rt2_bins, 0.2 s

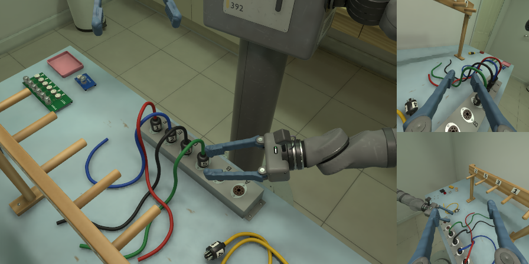R 426 -87 446, 61 64 -48, 76 -65 9, 124. L 447 83 166, 46 -85 -24, -87 -48 5, 42. Camera 815 289 786, -53 -35 -77, -53 85 -1

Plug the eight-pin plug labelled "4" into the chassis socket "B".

0 128 128 128 128 128 128 0 139 138 118 133 131 148 168
